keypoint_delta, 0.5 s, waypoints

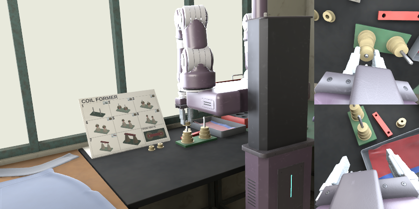R 355 312 1440, -64 73 -22, -30 2 95, 93. L 124 341 1336, 0 100 1, 88 0 48, 33. Base. Camera 460, -1 18 98, 100 7 0

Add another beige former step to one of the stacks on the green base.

R500500500 L500513500492500496509500505
